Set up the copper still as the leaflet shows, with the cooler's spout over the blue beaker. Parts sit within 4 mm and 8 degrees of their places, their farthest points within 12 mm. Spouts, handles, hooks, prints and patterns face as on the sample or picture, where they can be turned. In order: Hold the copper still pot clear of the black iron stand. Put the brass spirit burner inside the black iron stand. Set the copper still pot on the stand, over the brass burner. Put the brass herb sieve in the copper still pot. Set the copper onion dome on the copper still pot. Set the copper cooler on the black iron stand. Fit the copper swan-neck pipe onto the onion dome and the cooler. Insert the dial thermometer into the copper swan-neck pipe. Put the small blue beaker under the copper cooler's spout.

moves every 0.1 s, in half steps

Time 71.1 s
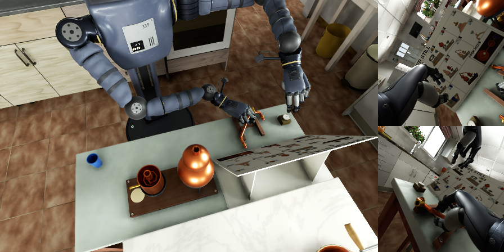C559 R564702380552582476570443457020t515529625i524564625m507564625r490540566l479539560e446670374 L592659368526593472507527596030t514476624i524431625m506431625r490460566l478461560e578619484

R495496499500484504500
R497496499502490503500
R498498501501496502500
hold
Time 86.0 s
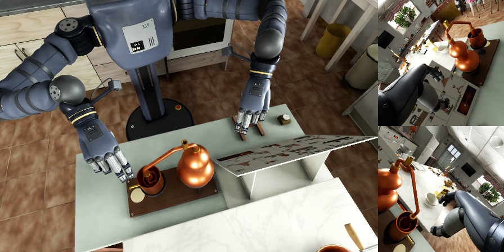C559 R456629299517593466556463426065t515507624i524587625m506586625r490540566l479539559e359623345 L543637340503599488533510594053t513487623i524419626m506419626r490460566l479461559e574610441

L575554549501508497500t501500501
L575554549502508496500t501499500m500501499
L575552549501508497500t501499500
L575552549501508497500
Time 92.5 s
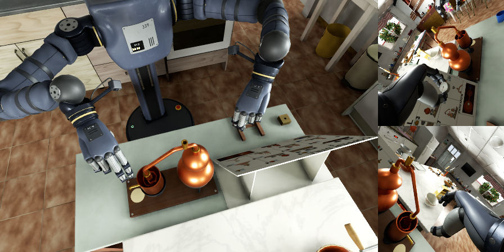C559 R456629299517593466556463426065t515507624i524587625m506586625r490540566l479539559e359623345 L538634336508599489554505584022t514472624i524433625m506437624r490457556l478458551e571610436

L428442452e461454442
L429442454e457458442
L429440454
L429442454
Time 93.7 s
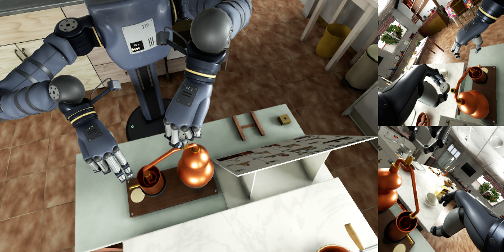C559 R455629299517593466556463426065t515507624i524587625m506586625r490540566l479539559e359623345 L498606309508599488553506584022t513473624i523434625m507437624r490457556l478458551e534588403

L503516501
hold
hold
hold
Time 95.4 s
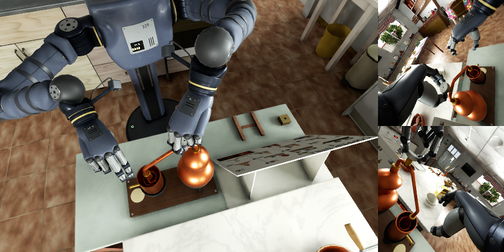C559 R456629300517593466556463426065t515507624i524587625m506586625r490540566l479539559e359623345 L498614310504599489553507584022t513473624i523434625m506437624r490457556l478458551e539594404

R482516508503502498500 Lt501500500i500501500m500501500
R464530514506504494500 Lt500502500i500499500m500498500
R448542519508506490500 Lt500503500i500497500m500497500
R435554524509508488500 Lt500504500i500496500m500496500
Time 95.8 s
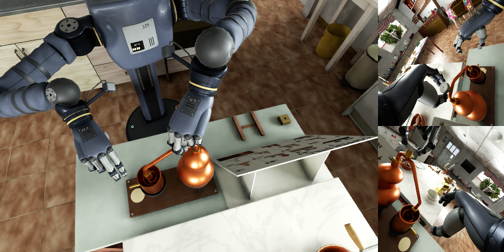C559 R449635303520593470552464423065t515507624i524587625m506586625r490540566l479539559e350626350 L498614310504599489553507584026t513475624i524432625m507436624r490457556l478458551e539594404

R427562527510510485500 L498498501t500507500i500493500m500491501r500501502l500501501
R423564527512510486500 L499488503t501505500m500492501r501504503l501503503
R421564528512510486500 L502476503i500497500r500501505l500501504
R422566530511508487500 L514466515497500499500t501509500i500491500m500489500r500501504l500501503
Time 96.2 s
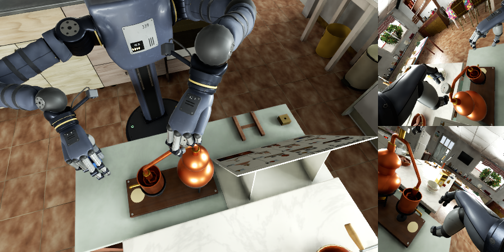C559 R432649309528593475542465416065t515507624i524587625m506586625r490540566l479539559e332625367 L498612310504599489553507585040t514481624i524426625m507427625r490460559l478460553e538593404

R422566530511508487500 L529464529492500498500t501517500i500483500m500482500r500499505l500499504e534482531
R425564530512510486500 L555484549486500499500t501523500i500478500m500476500r500501505l501501504e576500557
R426564532512510486500 L574510566483502499500i500483500l501501504e600520578
R428564535511510487500 L583524574480502498500r500500502
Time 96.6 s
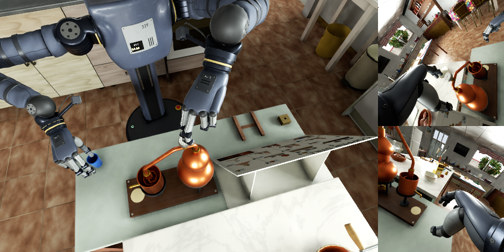C559 R416664315537591481533468411065t515507624i524587625m506586625r490540566l479539559e321615386 L508608319506598479554515583085t515503624i524403626m507403625r490460565l479461558e552593415

R427564538511510487500 L580524573480502498500i500498500r500500501
R427562545512508486500e480482572 L566520565484502496500
R433558551512508486500e479496575 L555518554486502496500
R449554551509508488500 L538512538490502499500
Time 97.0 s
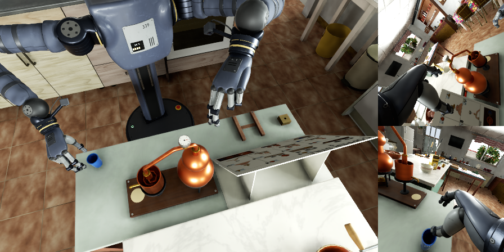C559 R401677325545588485523473407065t515507624i524587625m506586625r490540566l479539559e316610402 L524613333508594466555525580090t515506624i524401626m507401625r490460566l479461559e569601434

R468550544508506493500 L525508522495500499500
R488540528505502497500 L512504509
R501530513
R504516502
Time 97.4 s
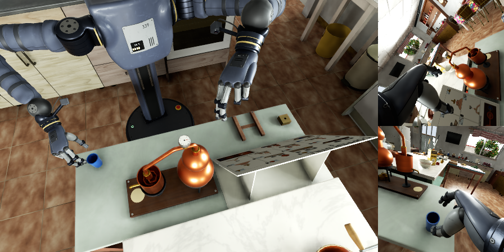C559 R397685332549586487520475405065t515507624i524587625m506586625r490540566l479539559e315615409 L527614336508593463555527579090t515506624i524401626m507401625r490460566l479461559e571603438

hold
hold
R501500502 L501500502
hold
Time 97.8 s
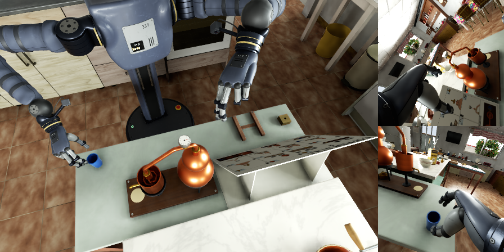C559 R397686332548587487520475405065t515507624i524587625m506586625r490540566l479539559e315616408 L527614336508593463555526579090t515506624i524401626m507401625r490460566l479461559e571603438

Rt500505500i500495500m500496500
R502506499t500506500i500494500m500495500
R506514499
R511526498t500504500
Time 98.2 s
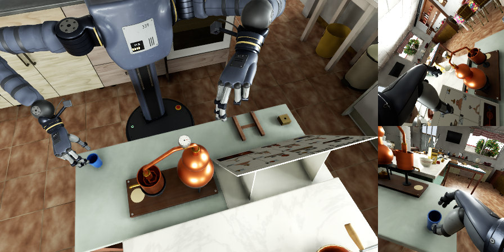C559 R398688332548587487520475405054t515512624i524581625m506581625r490540566l479539559e315617407 L527614336508593464555526579090t515506624i524401626m507401625r490460566l479461559e571603438

R515534498t500501500
R514536496t500505500i499497500m500497500r500500499
R510534497t499500500i500499500m500499500r499500500
R506526499499500498500t500499500r499500500
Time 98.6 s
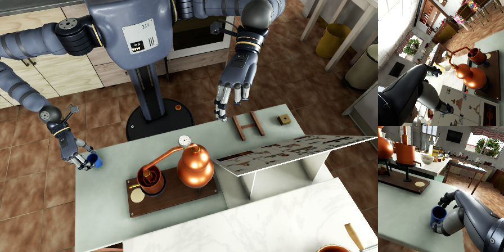C559 R401696331548587487520475405050t515515624i524579625m506580625r490540566l479539559e315624404 L527614336508593464555526579090t515506624i524401626m507401625r490460566l479461559e571603438

R504516500r500500501
Rr501500500
R501502502
hold
Rt500509500i500492500m500492500
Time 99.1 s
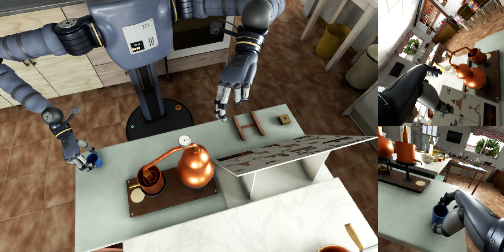C559 R402697331549586487520475405052t515513624i524580625m506580625r491540566l479539559e316626403 L527614336508593464555526579090t515506624i524401626m507401625r490460566l479461559e571603438

Rt500512500i500488500m500489500
Rt500511500m500489500
Rt500503499i499500500m500501500
Rt501511498i499498499m500500499r500500497l500500498
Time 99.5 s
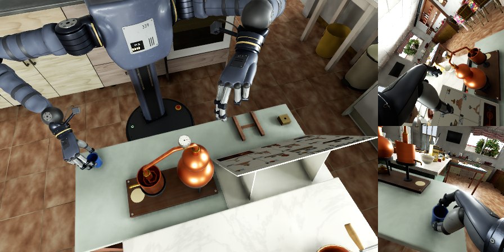C559 R402697331549586487520475405040t515518625i524573626m506573626r491540566l479539559e316626403 L527614336508593464555526579090t515506624i524401626m507401625r490460566l479461559e571603438

Rt501517496i499495499m500497498
Rt501515497i499493499m500494498r500500497l501500497
Rt501516497i499490499m500491498r499500497
Ri499489498l501500498
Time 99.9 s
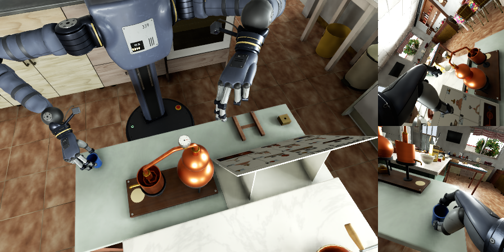C559 R401697331549586487520475405038t515521624i524574625m507574625r490540562l479539556e316626403 L527614336508593464555526579090t515506624i524401626m507401625r490460566l479461559e571603438

Rr500500497l500500498
Rt502517496i499491498l500500498
Rt502518496r500501497l500500498
hold
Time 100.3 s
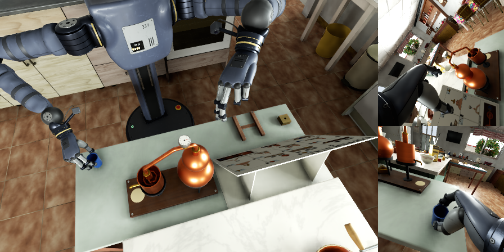C559 R401697331549586487520475405038t515520624i524573625m507573625r490540559l479539553e316626403 L527614336508593464555526579090t515506624i524401626m507401625r490460566l479461559e571603438

R500498504r500501498l500501498
hold
R499498503r500501498
hold
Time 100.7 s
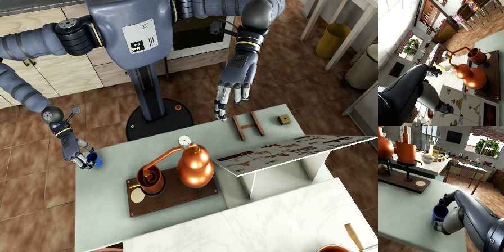C559 R401697332549586487520475405038t515520624i524573625m507573625r490541557l479540552e315626404 L527614336508593464555526579090t515506624i524401626m507401625r490460566l479461559e571603438

Rr499501499l500501499
hold
R500494500
R500484500
R504470495500502500500
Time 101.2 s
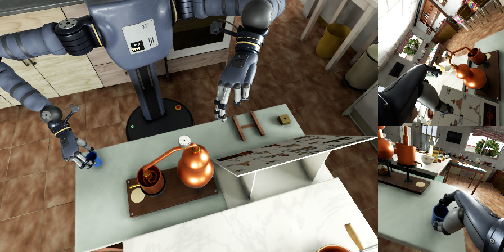C559 R401695332549586487519475405038t515520624i524573625m507573625r490542556l478541551e315625404 L527614336508593464555526579090t515506624i524401626m507401625r490460566l479461559e571603438

R517452485
R538444473500504500500
R561452457500508500500
R578462447498510501500
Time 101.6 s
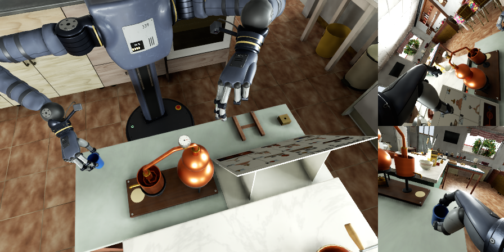C559 R411684325548586485515475404038t515520624i524573625m507573625r490542556l478541551e317621395 L527614336508593463555526579090t515506624i524401626m507401625r490460566l479461559e571603438

R585472443498512501500
R585486443499514498500
R586502445497512499500
R587516446497512499500
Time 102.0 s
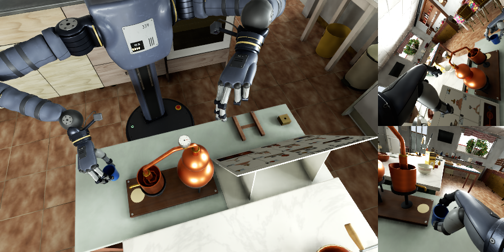C559 R430682312547586480507474404038t515520624i524573625m507573625r490542556l478541551e330623370 L527614336508593464555526579090t515506624i524401626m507401625r490460566l479461559e571603438

R585530447500512500500e595508397
R577536450498510501500e594510415
R566530454497508499500e579512437
R550522463
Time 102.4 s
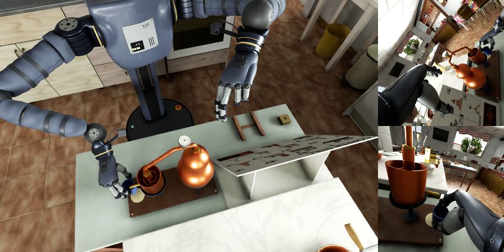C559 R446689301546586476500473404038t515520624i524573625m507573625r490542556l478541551e349625351 L527614336508593464555526579090t515506624i524401626m507401625r490460566l479461559e571603438

R532510472500502500500
R516502484
R506500494
hold
